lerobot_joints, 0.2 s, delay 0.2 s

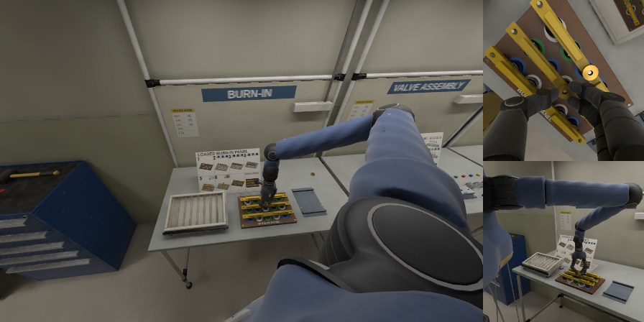R joints 85 77 -116 117 -63 -15 -160, 507 -521 78, -1 0 -100, 30 -95 0, 15, tips 0 -19 176, 15 18 178, -15 18 178. Torso joints 923. Base. Camera 123 -61 889, 62 -45 -64, -59 -81 0
{"j1.pos": 85.1, "j2.pos": 76.6, "j3.pos": -116.3, "j4.pos": 117.5, "j5.pos": -62.9, "j6.pos": -15.1, "j7.pos": -159.8, "grip.pos": 10, "thumb_x.pos": 0.0, "thumb_y.pos": -19.0, "thumb_z.pos": 176.2, "index_x.pos": 15.2, "index_y.pos": 18.0, "index_z.pos": 177.8, "middle_x.pos": -15.2, "middle_y.pos": 18.0, "middle_z.pos": 177.6, "t1.pos": 922.9, "forward.pos": 0.0, "left.pos": 0.0, "turn_left.pos": 0.0}

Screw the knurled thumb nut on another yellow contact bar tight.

{"j1.pos": 84.5, "j2.pos": 76.4, "j3.pos": -115.6, "j4.pos": 117.0, "j5.pos": -63.4, "j6.pos": -14.6, "j7.pos": -120.6, "grip.pos": 9, "thumb_x.pos": 0.0, "thumb_y.pos": -19.3, "thumb_z.pos": 176.7, "index_x.pos": 15.2, "index_y.pos": 18.1, "index_z.pos": 178.4, "middle_x.pos": -15.2, "middle_y.pos": 18.3, "middle_z.pos": 177.8, "t1.pos": 920.9, "forward.pos": 0.0, "left.pos": 0.0, "turn_left.pos": 0.0}
